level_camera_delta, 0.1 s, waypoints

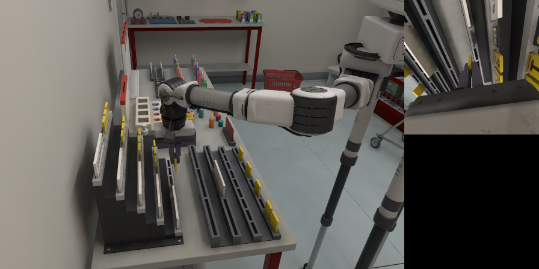R -68 553 769, 0 100 1, -99 0 -17, 5. Base. Camera 656, 1 52 86, 100 -3 0

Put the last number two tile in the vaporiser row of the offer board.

R486529497500500500495 B500500500
